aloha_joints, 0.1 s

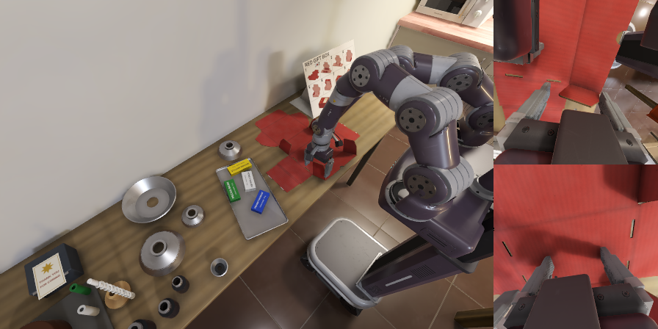R joints -25 58 22 80 0 21 27, 446 -9 15, 1 0 -100, -2 -100 0, 92. L joints -13 42 30 97 5 21 -82, 370 112 57, -17 1 -99, -99 1 17, 94. Torso joints 776. Base. Camera 128 723 844, 46 -40 -79, -66 -75 -1
[-0.221, 0.727, 0.521, 1.685, 0.086, 0.375, -1.439, 1.00, -0.436, 1.009, 0.376, 1.394, -0.005, 0.358, 0.464, 0.97, 0.776, 0.000, 0.000, 0.000]

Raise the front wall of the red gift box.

[-0.213, 0.700, 0.491, 1.668, 0.059, 0.394, -1.416, 1.00, -0.436, 1.034, 0.382, 1.382, -0.002, 0.343, 0.451, 0.98, 0.775, 0.000, 0.000, 0.000]
